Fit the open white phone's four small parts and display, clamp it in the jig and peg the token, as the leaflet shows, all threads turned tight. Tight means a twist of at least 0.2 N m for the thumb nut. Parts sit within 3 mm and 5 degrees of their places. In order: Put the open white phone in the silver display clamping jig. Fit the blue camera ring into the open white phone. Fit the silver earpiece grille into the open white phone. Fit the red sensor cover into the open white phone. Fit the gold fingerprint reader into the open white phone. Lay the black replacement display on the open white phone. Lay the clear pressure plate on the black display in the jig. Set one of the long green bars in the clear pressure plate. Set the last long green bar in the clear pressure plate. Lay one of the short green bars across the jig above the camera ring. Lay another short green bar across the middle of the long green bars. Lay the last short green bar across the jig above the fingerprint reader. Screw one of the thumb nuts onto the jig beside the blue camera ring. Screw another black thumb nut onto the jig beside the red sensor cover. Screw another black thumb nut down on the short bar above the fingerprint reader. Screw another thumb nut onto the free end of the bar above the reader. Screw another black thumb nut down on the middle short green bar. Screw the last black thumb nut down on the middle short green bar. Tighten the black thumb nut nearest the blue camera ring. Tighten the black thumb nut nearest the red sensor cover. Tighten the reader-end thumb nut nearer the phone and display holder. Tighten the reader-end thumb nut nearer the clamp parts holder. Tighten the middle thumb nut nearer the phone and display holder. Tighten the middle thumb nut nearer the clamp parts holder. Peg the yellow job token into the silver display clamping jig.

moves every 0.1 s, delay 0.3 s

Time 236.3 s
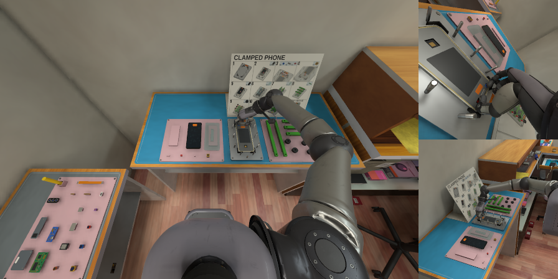C560 R544644358500600500400500505012t515521591i516556592m505536560r492534553e583584290 E500559

R465469480499499500500t500502499i500498499r499500500
R451482472t500503500i500498500r500500501
R441493466t500501499i500498499r499500500e503497498
R437497464500499500500t500501500i500499500r500500501
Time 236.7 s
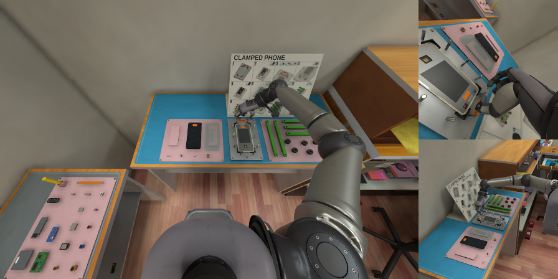C560 R540631357500600501400500505011t515522591i515556592m505536562r492534555e586578288 E500559

R437499464i500499500m500500499r500500499
R437499464t500499500i500500501m500500501r501500500e492499507
R436499464500499501500t499500500m500500501e487499511
R436499463r500500501e484499513
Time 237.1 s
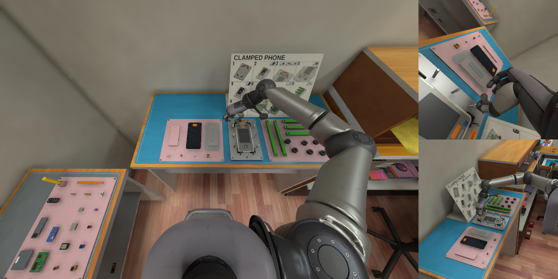C560 R520628346501600500400501504008t515524590i515554591m505536562r491534555e586576288 E500559

R436499463500498500500t500501500e479498516
R436499463
R436500464
R437501464500499501500
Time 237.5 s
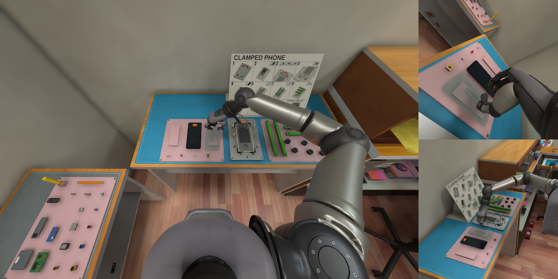C560 R499628334500600500400500503008t514524590i515554592m505536563r492534556e581576292 E500559

R443507467e465501518
R450513471500499501500
R462521478
R473526484
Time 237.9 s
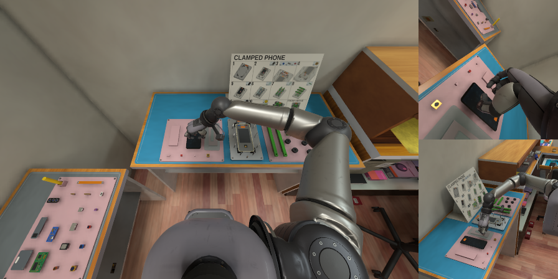C560 R482628324500600500400500501008t514525590i515554592m505536563r492534556e571574299 E500559

R483530490
R490532494500500500500e489517502
R495529496e493518500
R497524498e496516499
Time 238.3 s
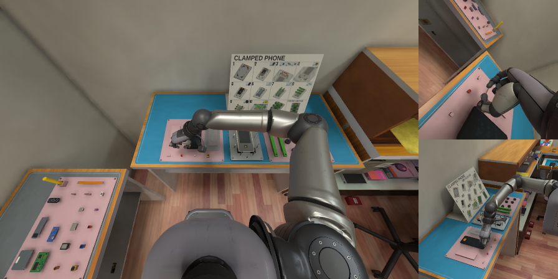C560 R470636317500600500400500501008t515525590i515554592m505536563r492534556e563577302 E500559

R499515499e496508500
Re498504500
hold
hold
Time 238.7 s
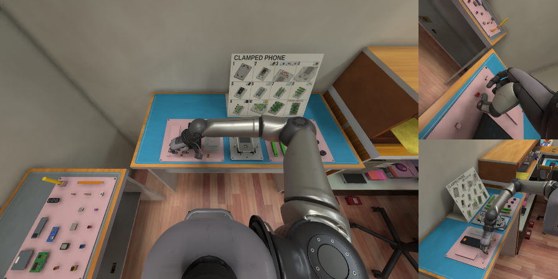C560 R468645316500600500400500501008t515525590i515554592m505536563r492534556e561582302 E500559

hold
R500502499
R500505499
R500508500
R499508500
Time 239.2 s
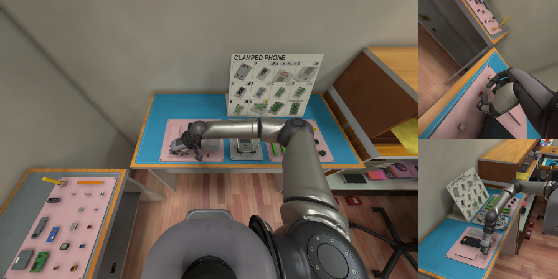C560 R468646316500600500400500501008t515525590i515554592m505536563r492534556e561582302 E500559

hold
hold
hold
R500500499t500503500i500495499
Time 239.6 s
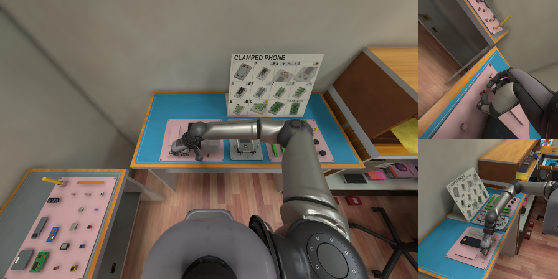C560 R468648316500600500400500501008t515525590i515554592m505536563r492534556e560583302 E500559

Rt500504500
Ri501495500
Ri501495500
Rt500502500i501495500
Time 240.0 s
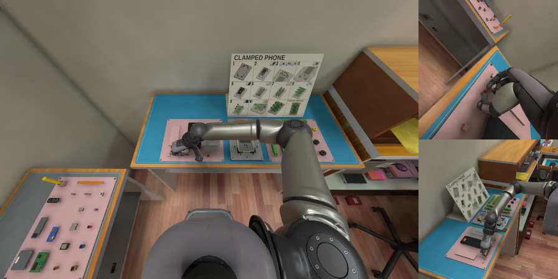C560 R468648316500600500400500501004t515527590i515551592m505536563r492534556e560583302 E500559

Rt500502500i500495500
Rt500498500i500499500
Rt500500499i500499499m500500499r500500499
Rm500500498r500500498
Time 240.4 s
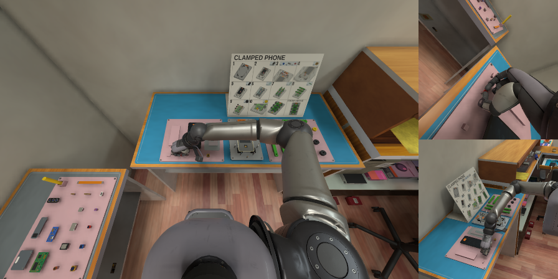C560 R468649316500600500400500501000t515529591i516546592m505536563r492534556e560583302 E500559

Rt500502499i500498499
Rm500500498r500500498
Rm500500498
hold
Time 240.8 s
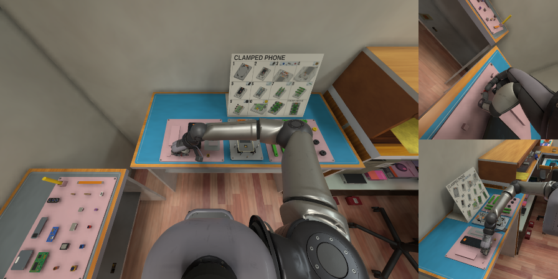C560 R468649316500600500400500501000t514528590i516546592m505536561r492534554e560583302 E500559

hold
R499496499
R499491499
R499481499
R500472500
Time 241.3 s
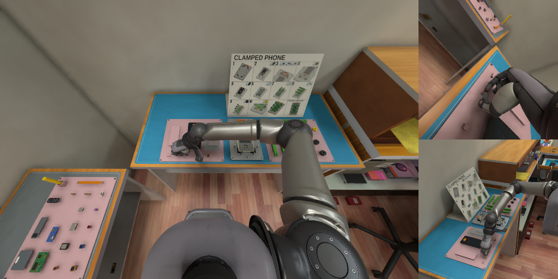C560 R468648316500600500400500501000t514528590i516546592m505536559r492534553e560583302 E500559

R502462501e508481500
R506456503e510480499
R520460510e521482494
R535469518500501499500e530488489
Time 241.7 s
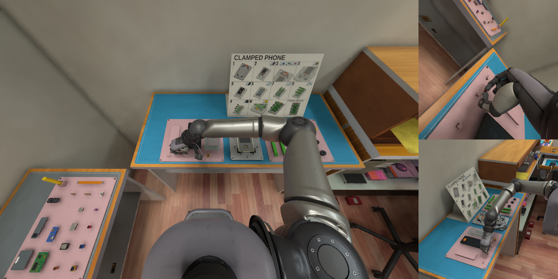C560 R468639317500600500400500501000t514528590i516546592m505536559r492534553e561579302 E500559

R549481525500501498500e537494484
R557491529500501498500e536500482
R561497531500501498500e536501480
R562500532500502498500e532503480
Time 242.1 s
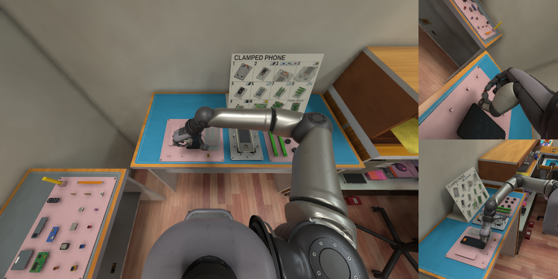C560 R477630321501600500400501502000t514528590i516546592m505536559r492534553e570574300 E500559

R562500533500502498500
R562500532500502498500
R563499532500502498500
R563499532500502497500
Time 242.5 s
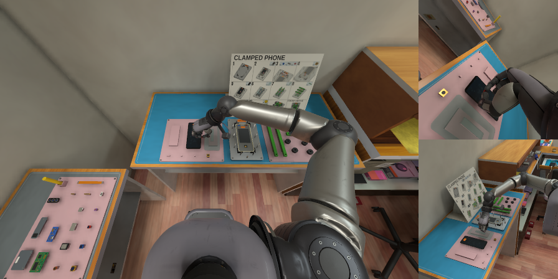C560 R497629332503600500400503503000t514528590i516546592m505536559r492534553e580575293 E500559

R563499533e512501490
R562499533500502497500e508502493
R562500532e506504494
R561500532500502498500e501504499
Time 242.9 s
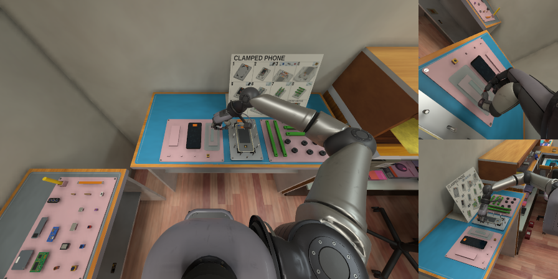C560 R518629343505600500400505505000t514528590i516546592m505536559r492534553e586575288 E500559

R556502529500502498500
R549505525
R536510518500501498500
R523516512
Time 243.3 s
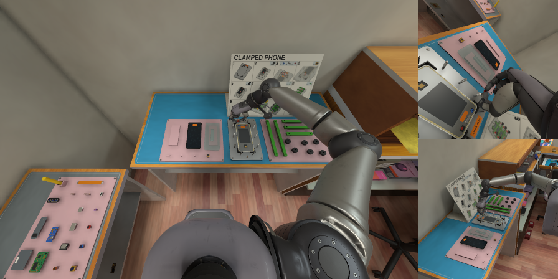C560 R540630354507600499401507508000t514528590i516546592m505536559r492534553e587576287 E500559

R512521506
R505524502
R501525500
R499525499
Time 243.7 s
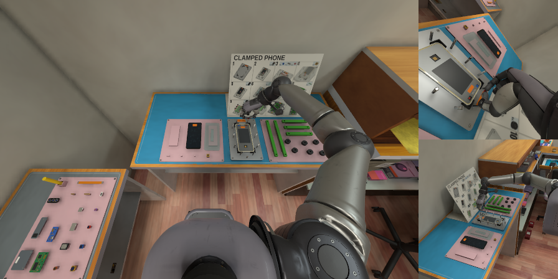C560 R548634358508600499401508508000t514528590i516546592m505536559r492534553e585578289 E500559

R499523499
R499520499
R499513499
hold
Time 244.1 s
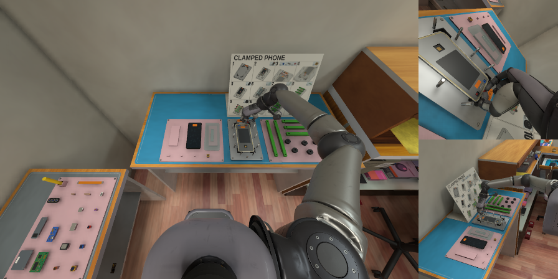C560 R549642358508600499401508508000t514528590i516546592m505536559r492534553e584581289 E500559

hold
hold
hold
R499500499500501500500
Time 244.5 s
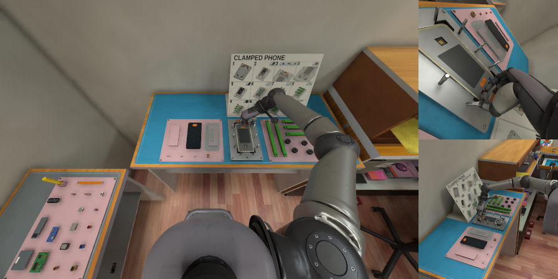C560 R549646358508600499401508508000t514528590i516546592m505536559r492534553e583582290 E500559

R499501499500502500500
R499502499
R499502499
hold
Rt500502500
R499500499t500501500i500499500
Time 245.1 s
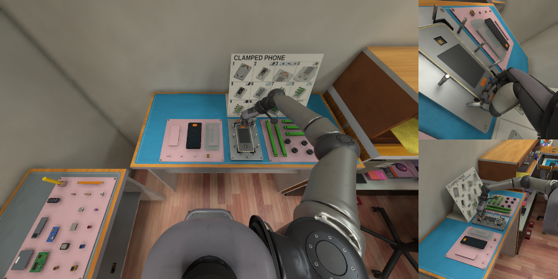C560 R549647358508600499401508510000t514528590i516546592m505536559r492534553e583583290 E500559

Rt500499500i500501500
Rt500498500i500503500
Rt500496500i499504500
Rt500498500
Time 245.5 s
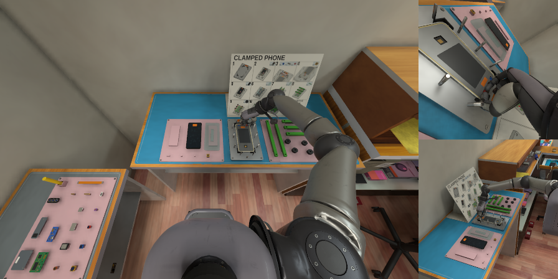C560 R549647358508600499401508510000t514528591i516546592m505536559r492534553e583583290 E500559

Ri499503500
Rt500501500
hold
hold
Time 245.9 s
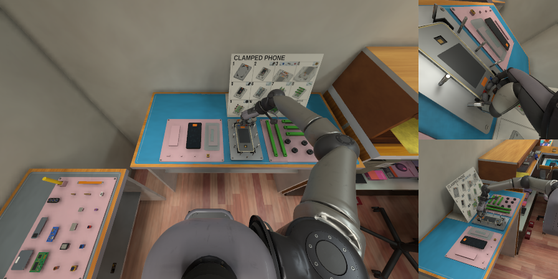C560 R549647358508600499401508510005t514526590i515549592m505536559r492534553e583583290 E500559

R499499496
R498499493
R496499492
R494500493
R493501496i500500501
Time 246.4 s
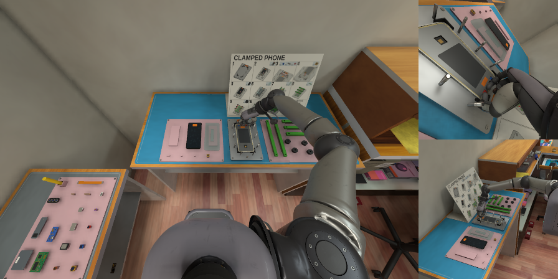C560 R549647358508600499401508510004t514526590i515550591m505536559r492534553e584583289 E500559

R494501499
R496501501
R498500502
R501498503
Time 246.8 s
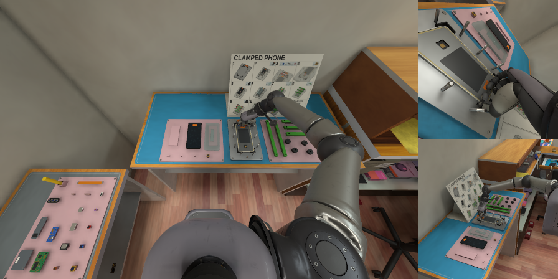C560 R547647356508600499401508510004t514527590i515549591m505536559r492534553e585582288 E500559

R503496504
R505494506i499502501
R506494506
R504495504i500502499m500500502r500500501
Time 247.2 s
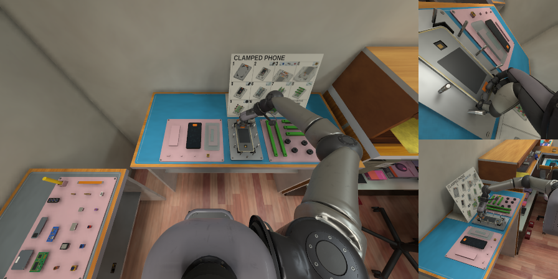C560 R547647357508600499401508510004t514527590i515549592m505536559r492534553e584582289 E500559

R502496502r500500502
Re500503499
Rm500500502
Rr500500501
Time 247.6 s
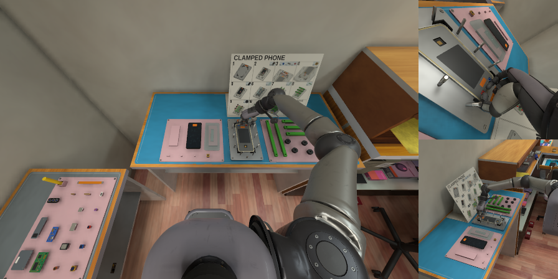C560 R549646359508600499401508510005t514527590i515551592m505536560r492534553e583582290 E500559

hold
hold
R499493499
R499485499
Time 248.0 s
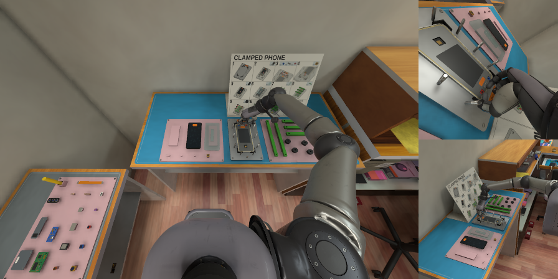C560 R549645359508600499401508510005t514527590i515552591m505536562r492534555e583583290 E500559

R499471499
R497461498t500495500i499504500
R489458490i499505500
R478462481500499501500
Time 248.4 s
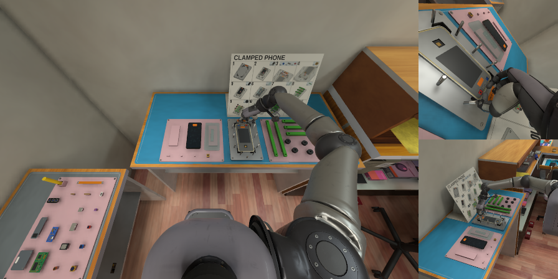C560 R549641359508600499401508510005t514527590i515552591m505536562r492534555e584581289 E500559

R464474469500497502500e516492485
R454486460500497502500
R447495455500496502500
R445498453500496503500
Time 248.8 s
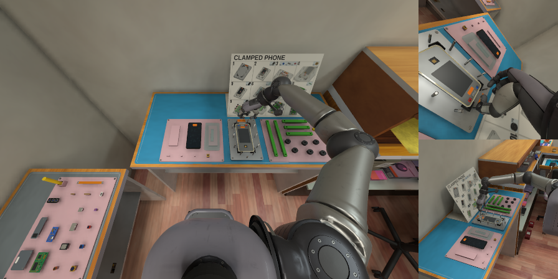C560 R542629353507600499401507508012t514522590i514557592m505536562r492534555e588576286 E500559

R445499452500496503500
R445499452500496503500
R445500452500496503500e498502502
R445501453500496503500
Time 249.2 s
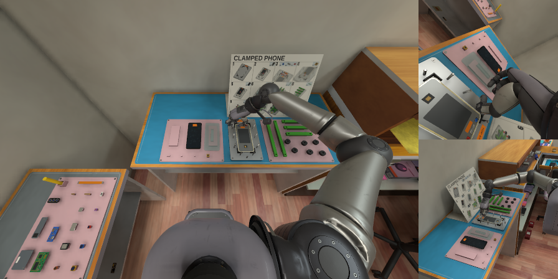C560 R526629340505600500400505505012t514522590i514557592m505536562r492534555e591575283 E500559

R449507456499496503500
R456513462
R466520471499497502500
R476525479
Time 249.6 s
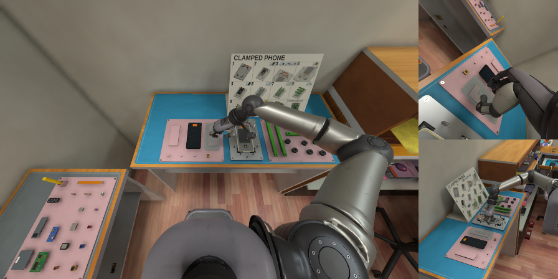C560 R509629325502600500400502501012t514522590i514557592m505536562r492534555e590575285 E500559

R485530487e493514505
R491532492e494517503
R495529496
R497524498
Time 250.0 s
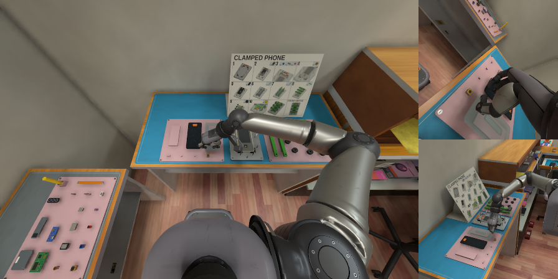C560 R500636317501600499400501498012t514522590i514557592m505536562r492534555e587578288 E500559

R498516499
R499508499
hold
hold
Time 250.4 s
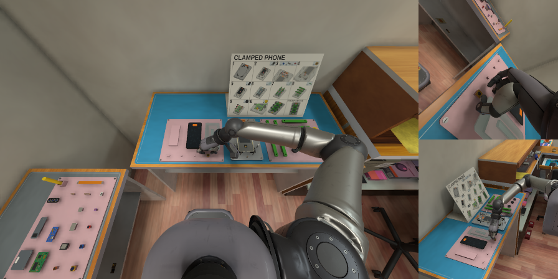C560 R499645316500600499400500498012t514522590i514557592m505536562r492534555e586582288 E500559

hold
R499502500
R498505500501501500500
R498508500501502500500
R498509500
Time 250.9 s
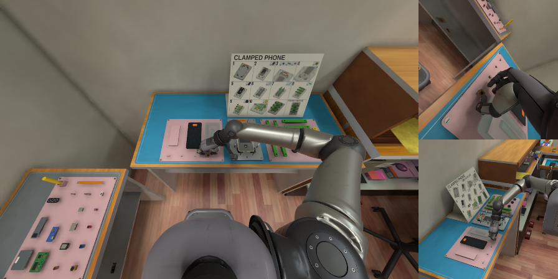C560 R499646316500600500400500498012t514522590i514557592m505536562r492534555e586582288 E500559

hold
R499503500500501500500
hold
Rt500504500i500496500
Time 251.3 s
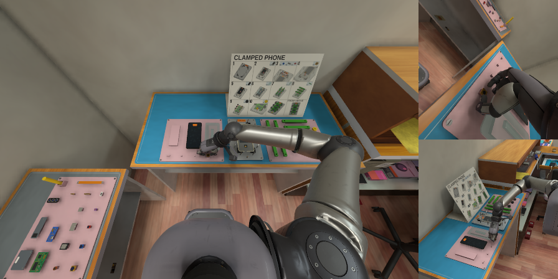C560 R499648316500600500400500500012t514522590i514557592m505536562r492534555e585583288 E500559

Rt500505500i500495500
hold
Ri500495500
Ri500495500
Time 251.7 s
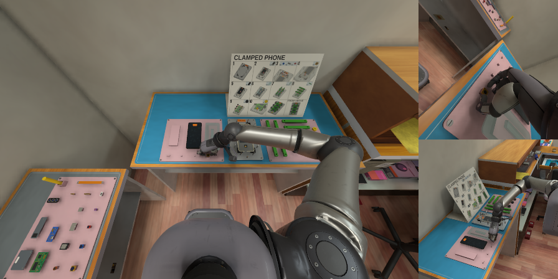C560 R499649317500600500400500500007t514525590i515554592m505536562r492534555e585583288 E500559

Rt500501500i500495500
Rt500502500i500495500
Rt500500499i500499499m500500499
Rm500500498r500500498
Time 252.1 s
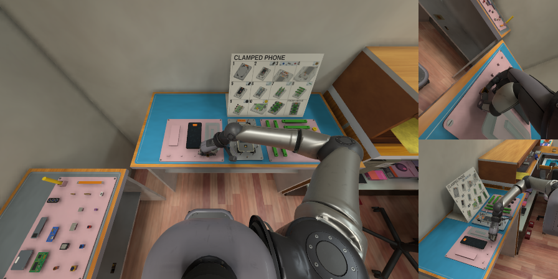C560 R499649317500600500400500500004t514527590i515549592m505536562r492534555e585583288 E500559

hold
Rt501502499i501498499m500500498
Rt501502500r500500499
hold
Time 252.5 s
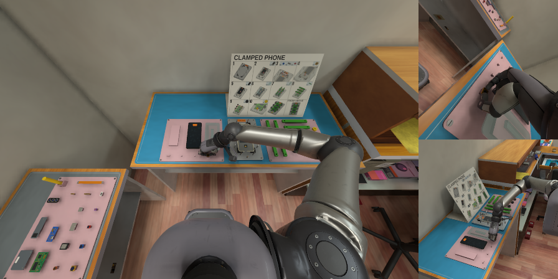C560 R499649317500600500400500500004t514526590i516549591m506536560r492534554e585583288 E500559

Ri500498500
hold
R499498499
R499494499
R499486499
R499476500
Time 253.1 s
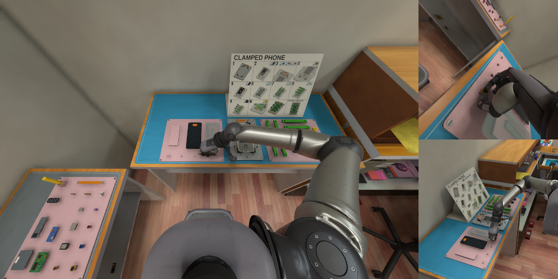C560 R499649317500600500400500500004t515526590i516549592m505536560r492534553e585583288 E500559

R500466500
R503457500e508485495
R514457503500501500500
R531464508500502500500
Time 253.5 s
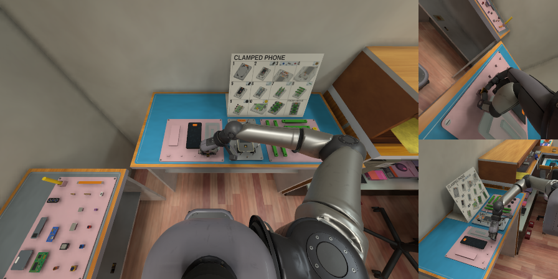C560 R499644316500600500400500500004t515526590i516549592m505536560r492534553e586580288 E500559

R548476512500503500500
R561487515500503500500
R567494517500504500500
R569498518500504500500e525500463
